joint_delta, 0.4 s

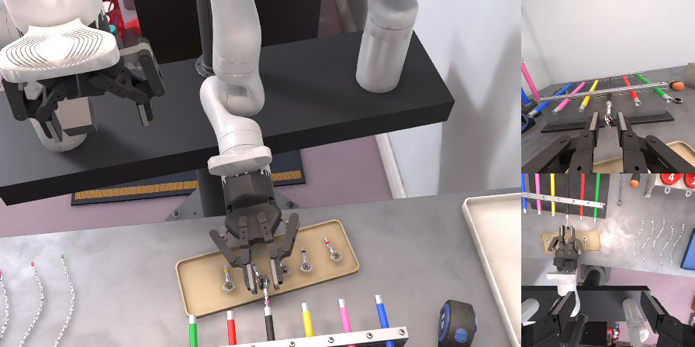R joints -10 14 -44 74 10 95 148, 421 -185 1155, 0 0 -100, 0 -100 0, 85. L joints 60 60 -8 119 -60 -90 14, 516 -31 896, 99 -7 -10, -9 -98 -15, 25. Camera 836 -104 1609, -56 13 -82, 23 97 -1

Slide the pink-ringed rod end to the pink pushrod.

L530506539498489512651500
